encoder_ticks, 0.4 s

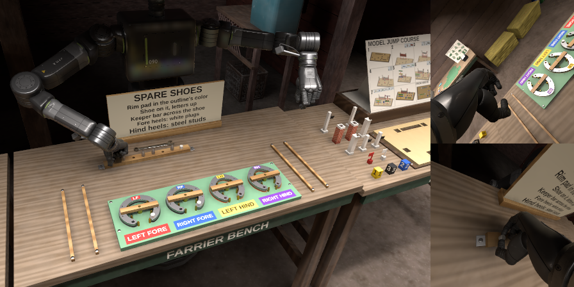R joints 56 61 -83 106 104 -84 -110, 270 -264 14, 0 0 -100, -86 50 0, 3, tips 17 33 106, 18 59 108, 7 43 74, -10 40 66, -21 40 59. L joints 80 65 -59 92 83 -75 5, 522 363 301, 1 -1 -100, -94 34 -1, 14, tips 18 -26 106, 17 -68 108, 6 -43 74, -10 -40 66, -21 -39 60. Torso joints 380. Base. Camera 1396 -405 920, -72 37 -59, 40 91 7
2689,2742,1104,3249,3231,1092,791,3,17,33,106,18,59,108,7,43,74,-10,40,66,-21,40,59,2955,2788,1382,3092,2993,1198,2103,14,18,-26,106,17,-68,108,6,-43,74,-10,-40,66,-21,-39,60,380,0,0,2048

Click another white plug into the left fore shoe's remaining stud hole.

2689,2742,1104,3249,3231,1092,792,0,18,39,102,19,53,105,7,43,71,-10,40,63,-21,40,57,2955,2788,1382,3092,2994,1198,2103,14,17,-26,106,17,-67,108,6,-43,74,-10,-40,65,-21,-39,59,380,0,0,2048
